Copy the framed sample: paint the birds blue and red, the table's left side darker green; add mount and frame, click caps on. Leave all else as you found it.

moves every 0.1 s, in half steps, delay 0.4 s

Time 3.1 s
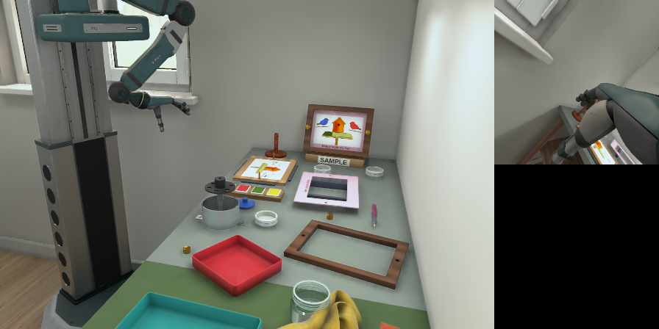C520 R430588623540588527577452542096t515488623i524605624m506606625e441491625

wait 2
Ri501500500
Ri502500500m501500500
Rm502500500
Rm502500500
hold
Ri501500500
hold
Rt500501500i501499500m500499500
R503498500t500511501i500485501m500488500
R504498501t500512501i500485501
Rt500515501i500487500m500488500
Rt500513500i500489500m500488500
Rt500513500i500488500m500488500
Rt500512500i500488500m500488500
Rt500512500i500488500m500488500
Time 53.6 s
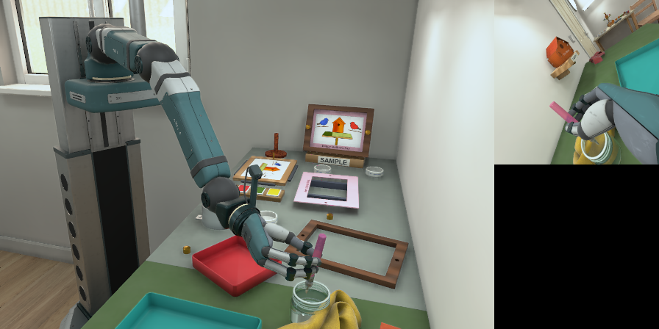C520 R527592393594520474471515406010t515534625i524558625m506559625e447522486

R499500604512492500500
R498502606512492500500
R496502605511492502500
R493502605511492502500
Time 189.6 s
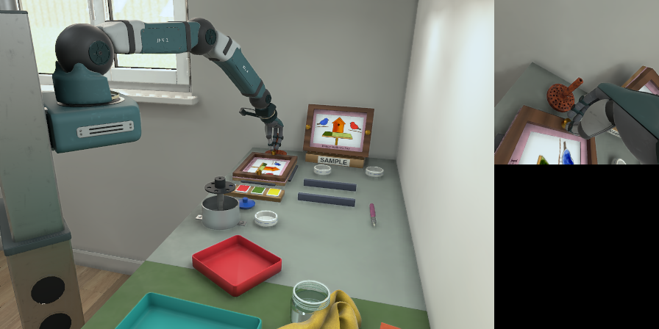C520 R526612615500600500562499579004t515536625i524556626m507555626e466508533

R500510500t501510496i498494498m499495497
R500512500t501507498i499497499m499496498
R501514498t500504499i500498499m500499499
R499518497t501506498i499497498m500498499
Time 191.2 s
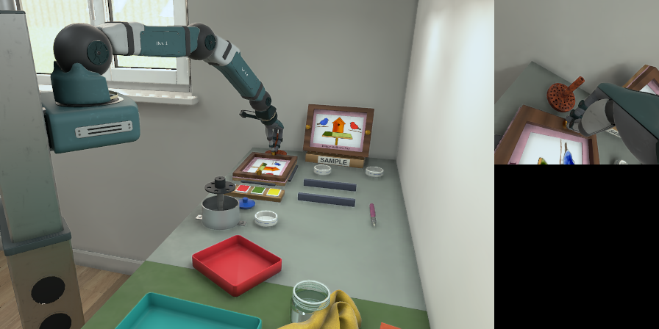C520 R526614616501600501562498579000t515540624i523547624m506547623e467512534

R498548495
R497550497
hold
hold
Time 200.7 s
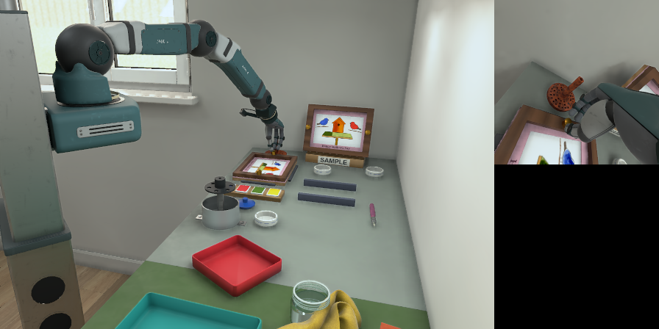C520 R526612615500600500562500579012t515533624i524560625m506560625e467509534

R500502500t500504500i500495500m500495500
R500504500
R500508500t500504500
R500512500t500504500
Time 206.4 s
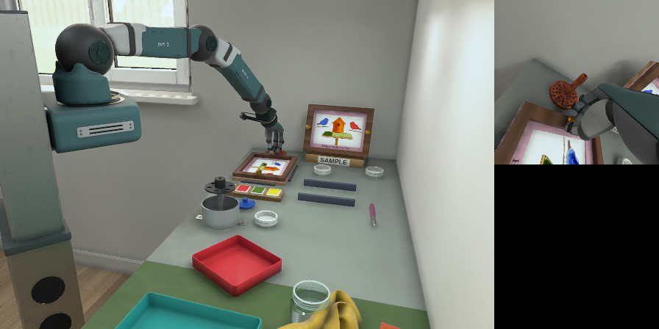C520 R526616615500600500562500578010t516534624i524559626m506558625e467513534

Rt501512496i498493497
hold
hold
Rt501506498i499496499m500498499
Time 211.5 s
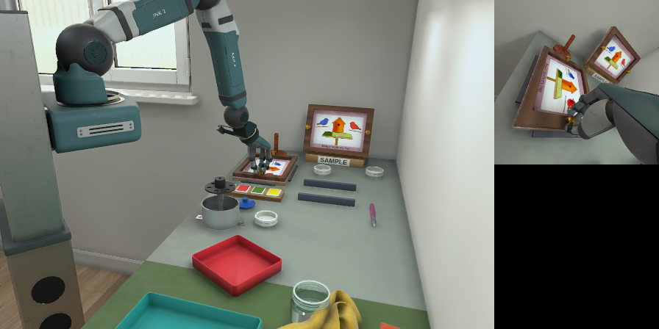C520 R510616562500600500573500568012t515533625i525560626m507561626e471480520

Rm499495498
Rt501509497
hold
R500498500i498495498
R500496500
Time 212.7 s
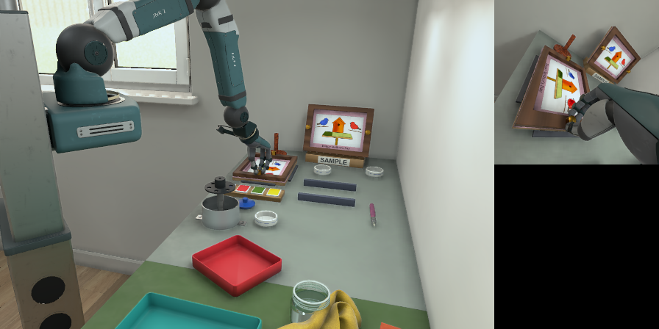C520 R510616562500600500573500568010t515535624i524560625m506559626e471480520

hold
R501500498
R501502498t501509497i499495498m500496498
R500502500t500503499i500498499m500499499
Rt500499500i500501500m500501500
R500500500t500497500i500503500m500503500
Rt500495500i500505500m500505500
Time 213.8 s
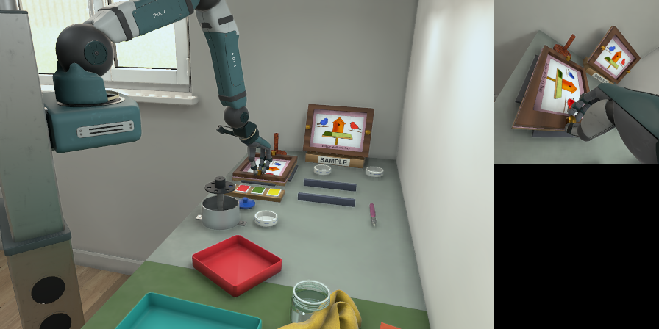C520 R510616562500600500573500568014t515532624i525562625m506561625e471480520

hold
Rt500499500i500501500m500501500
hold
Rt500497500i500503500m500503500
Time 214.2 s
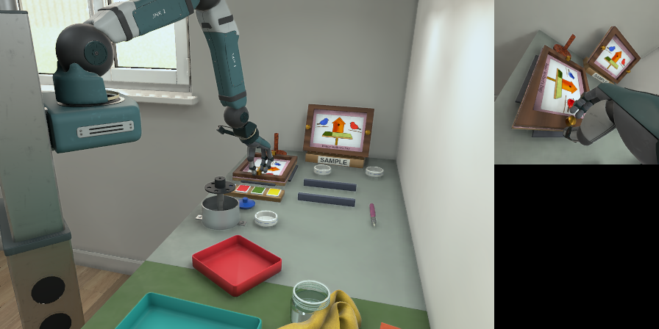C520 R510616562500600500573500568029t515525624i524569625m506569625e471480520

R500494500i500502500
R500488500
R500478500
R498466499t500494500i500506500m500505500
R497450497t500492500i500508500m500508500
R495434496
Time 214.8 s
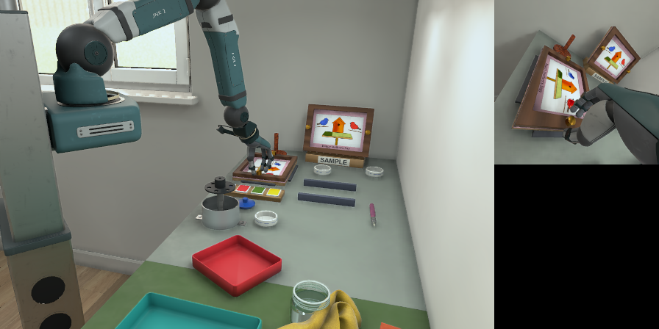C520 R510616562500600500573500568034t515523624i524571625m506571625e471480520

R489418489
R483412483
R480418480
R481432482497500501500
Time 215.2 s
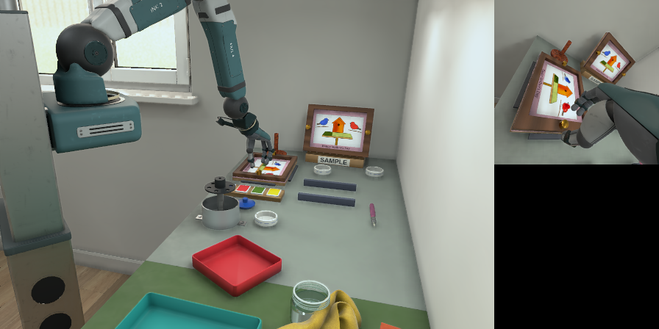C520 R510607561500600500573499568045t515517624i524577625m506577625e469474518

R488452487
R491468490
R495484496
R498494499
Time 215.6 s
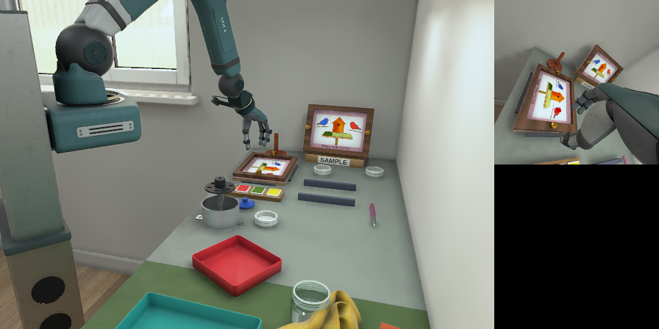C520 R506590558500600501573499568050t515515624i524579625m506579625e462459511

R502498501500500500500
hold
R500500500
hold
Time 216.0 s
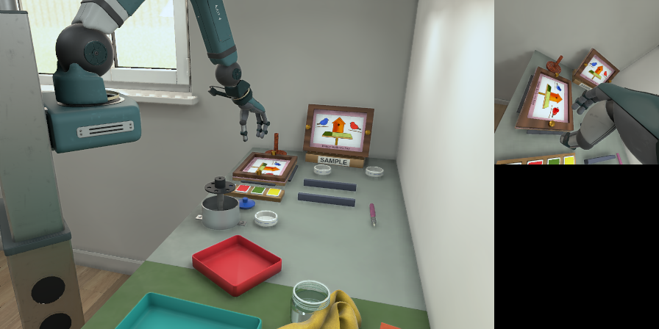C520 R504585556500600500573500568050t515515624i524579625m506579625e457453507

hold
hold
hold
hold
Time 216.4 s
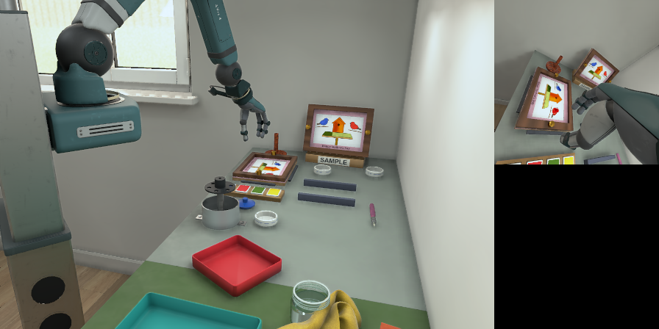C520 R505584556500600500573500568050t515515624i524579625m506579625e457453507

hold
hold
hold
hold
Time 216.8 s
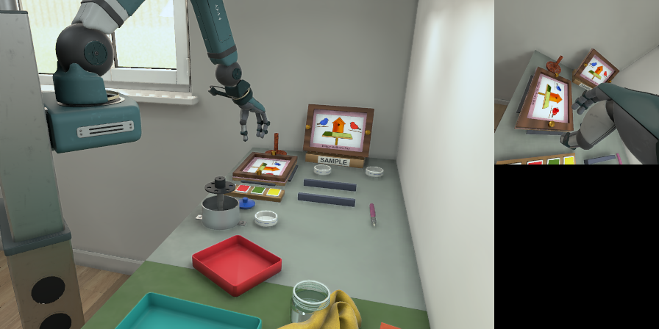C520 R505584556500600500573500568050t515515624i524579625m506579625e457453507

done
